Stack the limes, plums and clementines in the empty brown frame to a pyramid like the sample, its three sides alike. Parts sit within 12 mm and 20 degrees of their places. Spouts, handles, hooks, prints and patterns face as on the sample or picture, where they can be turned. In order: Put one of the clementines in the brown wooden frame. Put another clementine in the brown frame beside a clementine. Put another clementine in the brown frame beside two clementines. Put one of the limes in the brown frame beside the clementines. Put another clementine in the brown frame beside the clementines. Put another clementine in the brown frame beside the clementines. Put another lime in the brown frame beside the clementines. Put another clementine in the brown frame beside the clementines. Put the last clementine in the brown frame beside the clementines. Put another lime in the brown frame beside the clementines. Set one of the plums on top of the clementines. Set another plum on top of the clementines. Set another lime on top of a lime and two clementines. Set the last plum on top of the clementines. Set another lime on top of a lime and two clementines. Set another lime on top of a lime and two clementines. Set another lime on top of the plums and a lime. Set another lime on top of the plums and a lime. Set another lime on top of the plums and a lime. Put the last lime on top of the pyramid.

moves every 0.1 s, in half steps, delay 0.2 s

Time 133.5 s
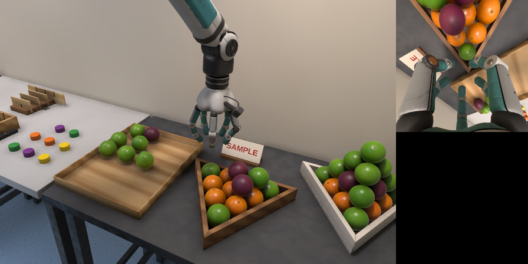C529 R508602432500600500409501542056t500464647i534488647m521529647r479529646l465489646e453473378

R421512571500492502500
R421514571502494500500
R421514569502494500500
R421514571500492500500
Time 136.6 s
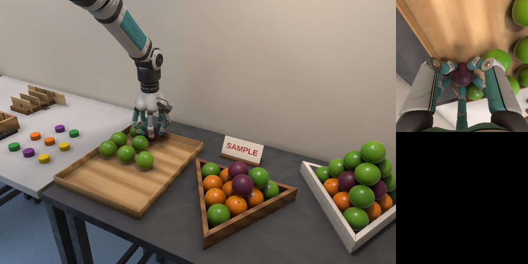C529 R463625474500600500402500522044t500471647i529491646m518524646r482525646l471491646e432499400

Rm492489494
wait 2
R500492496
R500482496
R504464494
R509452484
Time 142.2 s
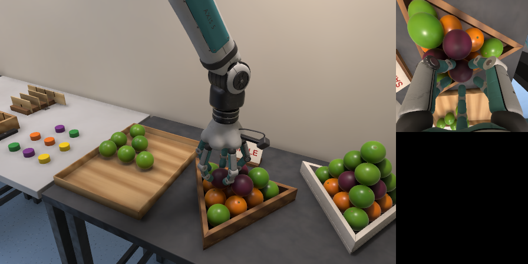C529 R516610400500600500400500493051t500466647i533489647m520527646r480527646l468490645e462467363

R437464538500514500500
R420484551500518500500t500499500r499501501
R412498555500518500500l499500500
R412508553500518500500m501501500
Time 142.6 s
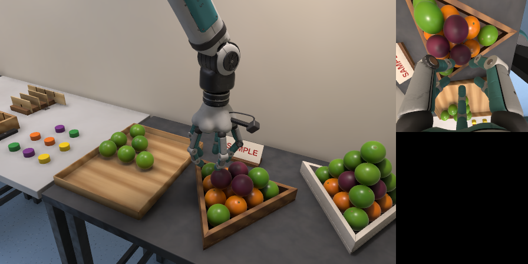C529 R506602406500600500400500501055t500464647i534489647m521529646r479529646l466489646e454460366

R414516553502520502500
R414518553502520502500
R414522551500518500500
R416524551500518500500
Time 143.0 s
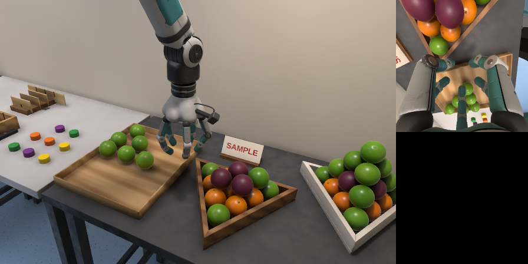C529 R488604419500600500401500516057t500464647i534489647m521530646r478530647l466489646e446459374

R418528551502518502500
R426530547502516502500
R441532536500514500500
R461530523500510500500
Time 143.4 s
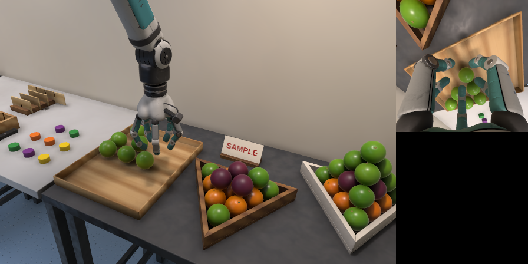C529 R470610430500600500404500529057t500464647i534489647m522530646r478530647l466489646e438463383

R480522511
R492514502
R498506498502500500500
hold
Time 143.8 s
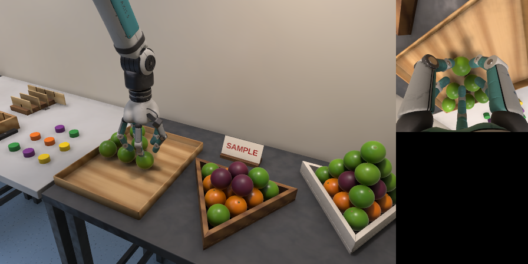C529 R463616435500600499406500534057t500464647i534489647m522530646r478530647l466489646e436467387

hold
R500514498
R502530498
R502536498
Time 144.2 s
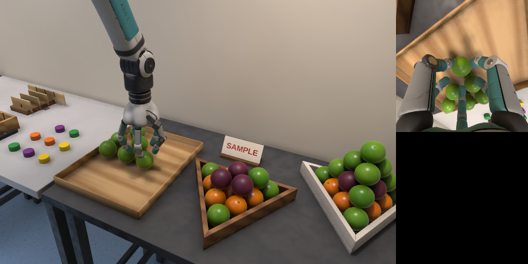C529 R462617435500600500406500534057t500464647i534489647m522530646r478530647l466489646e436468387

R502530498t500503500i498501500m500499500r502498500l501500500
R500520496t500506500i495502500m498496500r504495500l505501500
R500512496t500509500i492503500m495494500r505493500l508503500
Rt500510500i490503500m494492500r506491500l510503500
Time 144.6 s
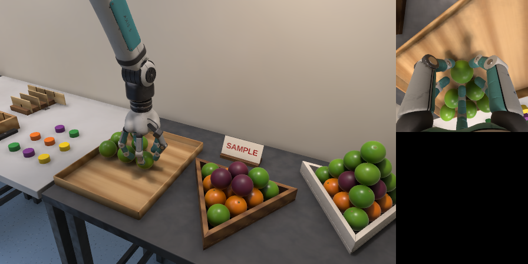C529 R463624435500600500406500534055t500465647i533489647m522530646r479529647l466489646e438474389

Rt500500499i498501500m493491500r500499499l499500500
Rt500505497i495501497m498497498r504493496l505501497
Rt500509495i489503494m495493495r507489494l511503494
Rt500514495i484505493m492489493r511485493l517506493
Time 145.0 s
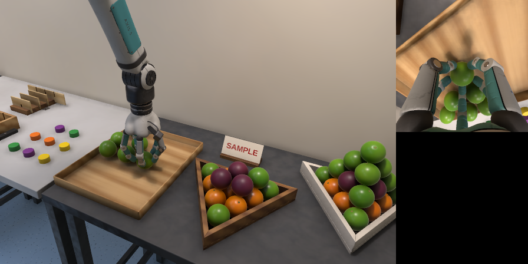C529 R463625435500600500406500534047t500468648i530490648m518525648r481527648l469490648e438474390

Rt500513495i484505493r510485493
R498500496m492489494
hold
hold
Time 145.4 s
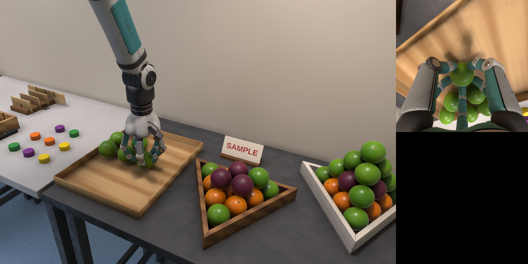C529 R463625435500600500406500534045t500471647i529491646m518525646r483526647l471491646e438474390

hold
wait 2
R500494496
R502484494
R508468490
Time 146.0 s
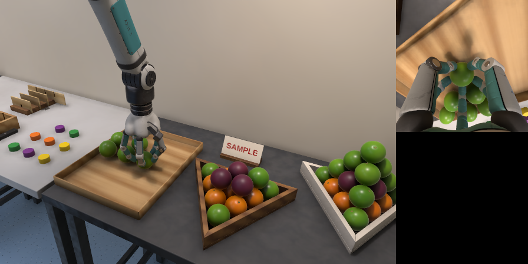C529 R463625435501600500406500534044t500471647i529491646m518525646r483526647l470491646e438474389

R517454481
R535446465500496500500
R552442448500494502500
R566446440500492502500m492489494r508484493l516504493
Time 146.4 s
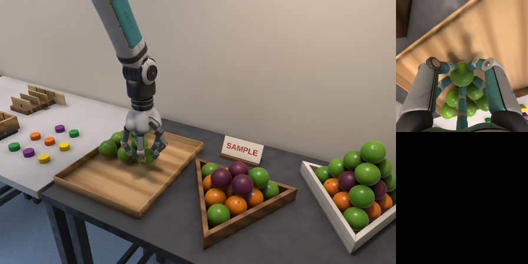C529 R466618432500600500406500534044t500471647i529491646m518525646r483526647l471491646e439467385

R572452433500492500500
R573460429500492498500
R575464429500492498500
R577470427498492500500
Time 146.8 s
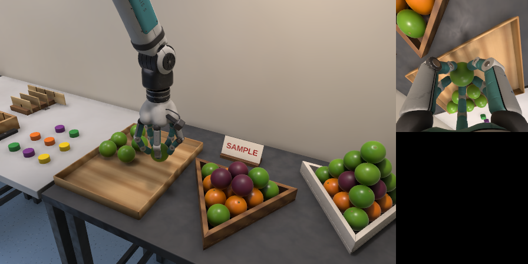C529 R480608420500600501404500528044t500470647i529491646m518525646r482525647l471490646e445459374

R577472427498492500500
R577476425500492500500
R577478427500490500500
R579484425500490500500
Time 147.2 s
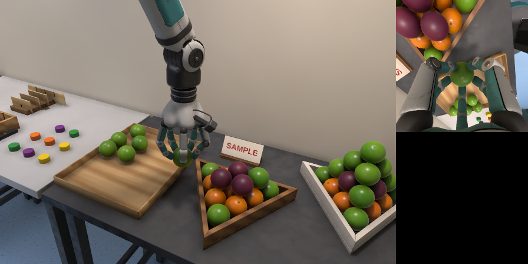C529 R497602405500600500403500522044t500470647i529491646m518525646r482525647l471490646e453456364

R575494429500492498500
R562508440500494498500
R544520456
R523522475498498500500
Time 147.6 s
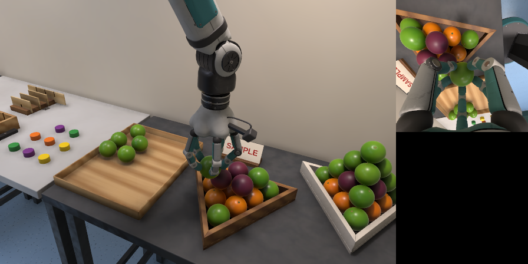C529 R513600390500600501401500516044t500470647i529491646m518525646r482525647l471490646e460458355

R510516492
R500510498
R498502498
hold
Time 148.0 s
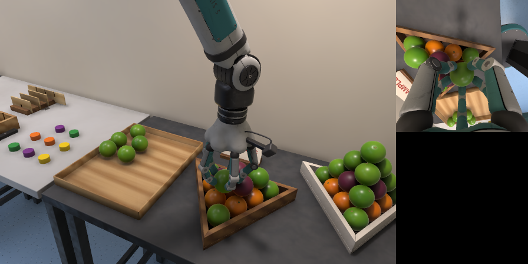C529 R518604386499600500401499515044t500470647i529491646m518525646r482525647l471490646e463461355

hold
R500514498
R500528500
R498530500
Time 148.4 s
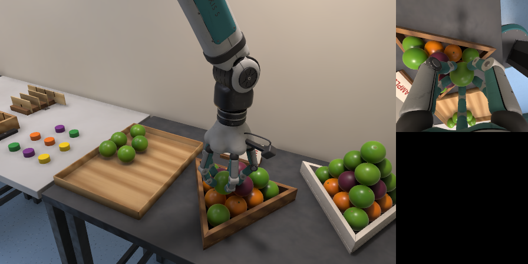C529 R518605386500600500401500515044t500470647i529491646m518525646r482525647l471490646e464462355

R498522498t500509497i488503495m495491496r506489495l512504495
R498516496t500503499i496501499m498497499r502496499l504501499
R500508498t500499500i501500500m500501500r500501500l499500500
R500502498
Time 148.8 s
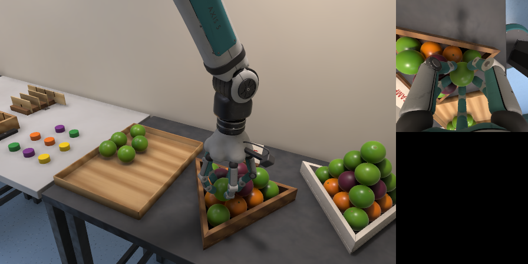C529 R518611386500600500401500515045t500470647i529491646m518524646r482525647l470490646e466466356

Rm500501500r500500499
R498498498t500500499i501500500m501500500r499500500l500500499
Rt500497500i503499500m502502500r498502500l497499500
Rt500497500
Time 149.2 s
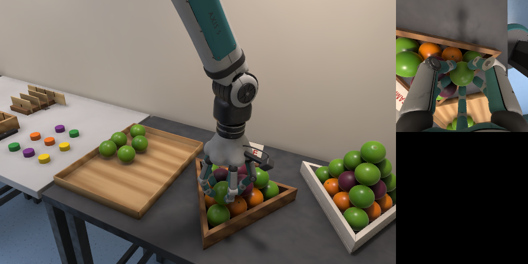C529 R518612386500600500401500515049t500468647i531490647m519526646r481527647l469490647e466466356

Rm500501500l498499500
R500496498t500499500l501500500
R500486498m501500500l501500500
R496472502t500498500m501501500l499500500
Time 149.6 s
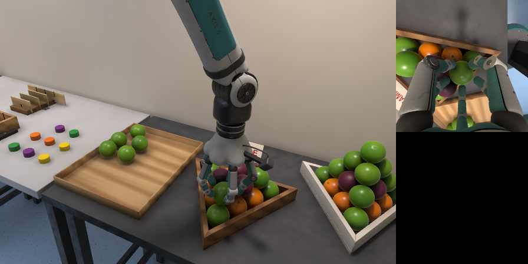C529 R518612386500600500401500515053t500466647i533489647m520528646r479529647l466489647e466466356

R481458517i501499500m502502500r499501499
R465452537
R448460560l499500500
R433476575
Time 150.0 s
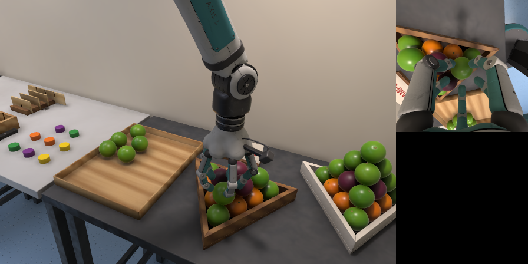C529 R516605388500600500401500515056t500464647i534489647m521529646r479529647l466489647e461460357

R427492581502498500500
R427500581
R427504581
R427508581
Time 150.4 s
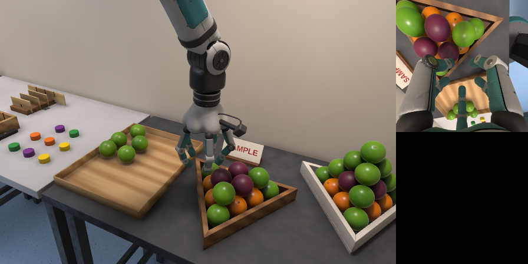C529 R502601404500600500401500514057t500464647i534489647m522530646r479530646l465489647e453458366

R429510581
R429512581
R429514581
R429516581
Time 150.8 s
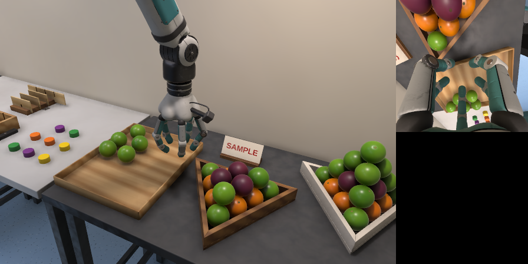C529 R486603422500600500401500514057t500464647i534489647m522530646r478530646l465489647e445460376

R429516579
R429518579
R431520579
R433524575
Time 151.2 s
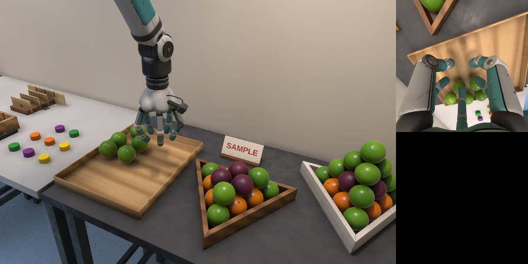C529 R470607440500600500401500514057t500464647i534489647m522530646r478530646l465489647e436466386

R442526562
R456526548
R475522527
R488516510
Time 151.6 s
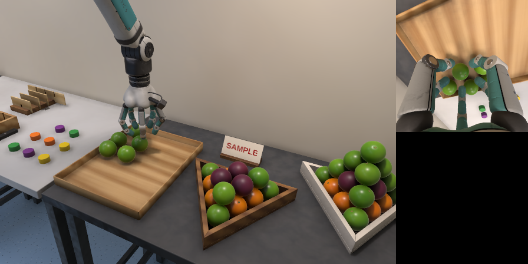C529 R457613455500600500401500514057t500464647i534489647m522530646r478530646l465489647e430474394

hold
R500500498
R500498498500500500500
hold
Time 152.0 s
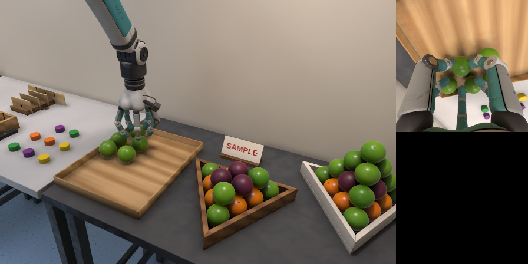C529 R455616458500600500401500514057t500464647i534489647m522530646r478530646l465489647e429477395

hold
R502516498
R502532498
R502536498
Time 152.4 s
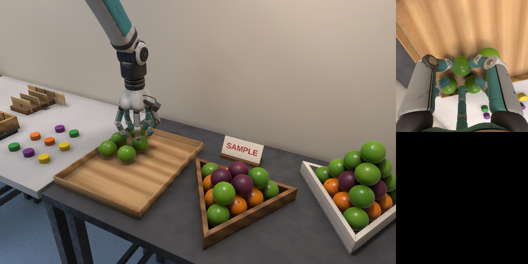C529 R455616458500600500401500514057t500464647i534489647m522530646r478530646l465489647e429478395

R500528500t500502500i498501500m499499500r500499500l502501500
R500520498t500506500i494502500m497496500r502496500l505502500
R500512496t500509500i491503500m495494500r505494500l508503500
R500504498t500510500i490504500m494492500r506492500l510503500
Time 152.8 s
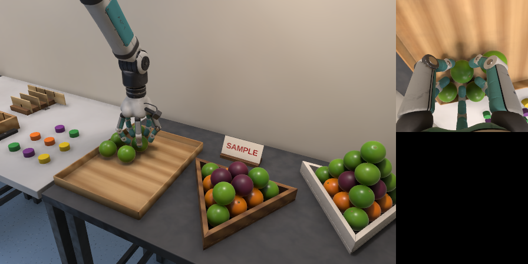C529 R455624458500600500401500514056t500465647i533489647m521529646r478530646l466489647e430483397

Rt500501499i498501499m499498500r503496500l501500499
Rt500505497i492502496m496494497r503495497l507501497
Rt500509495i486504493m493490494r507490494l513503494
Rt500512495i483505492m491487493r509488493l516505493
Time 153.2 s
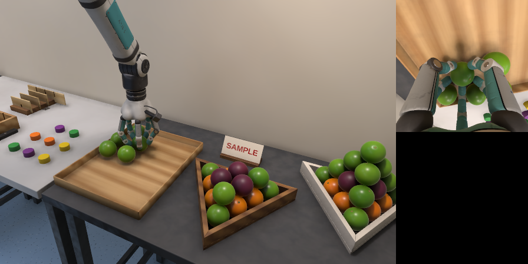C529 R455625458500600500401500514048t500469647i530491648m519526648r481526648l469491647e430484397

R500500496
hold
hold
R500492496
R500484496
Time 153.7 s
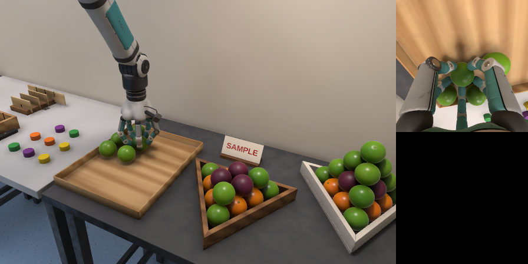C529 R455625458500600500401500514046t500470646i529491646m518525646r481525646l471491646e430484397

R506468494
R513454485500498500500
R535446469500494500500
R558444454500488500500
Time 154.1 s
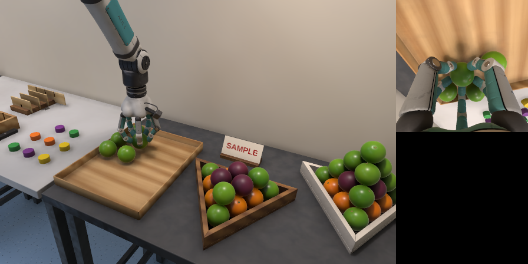C529 R456620457500600500401500513046t500470646i528491646m518525646r481525646l471491646e431479395

R574450445500486500500
R580460439500484500500
R582468437500484500500
R584470435500482500500
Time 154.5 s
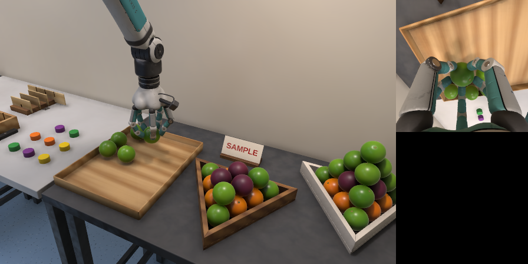C529 R471610447500600500400500504046t500470646i528491646m518525646r481525646l471491646e438470388

R584474435500482500500
R584476435500484500500
R584480435498484500500
R586480435498482498500i485503494l515504494
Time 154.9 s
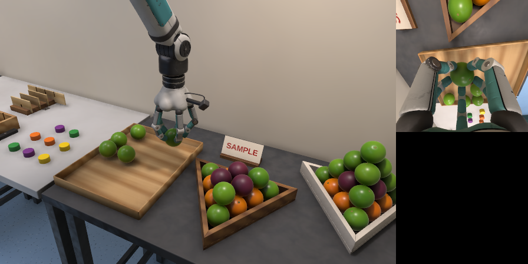C529 R489604434499600501400500491046t500470646i528491646m518525646r481525646l471491646e447466379

R586484435500482498500
R582488437500484500500
R570498445500488500500
R554506456500490498500
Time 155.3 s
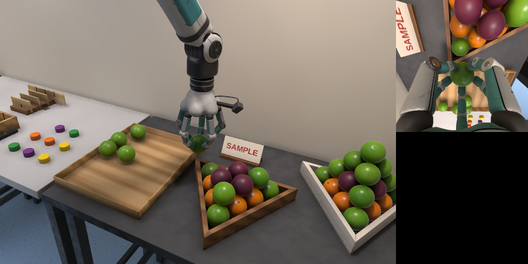C529 R507601420500600500402500478046t500470646i529491647m519525646r481525646l471491646e455466371

R531512473500492498500
R514512487
R504506496
hold
